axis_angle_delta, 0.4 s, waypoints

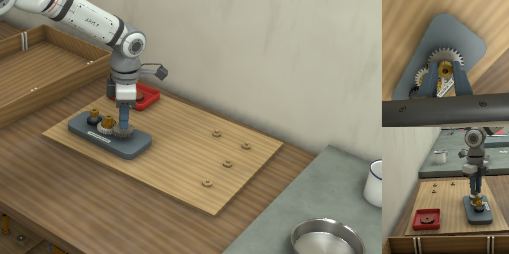R 599 -173 82, 0 1 -100, -75 -66 0, 21. Base. Camera -466 -998 948, 72 43 -54, 55 -83 9

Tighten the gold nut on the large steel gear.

position: 0.0 0.0 0.1; rotation: 0.00 0.00 -1.00 18.4; gripper: 1.0
base: 0.0 0.0 0.0
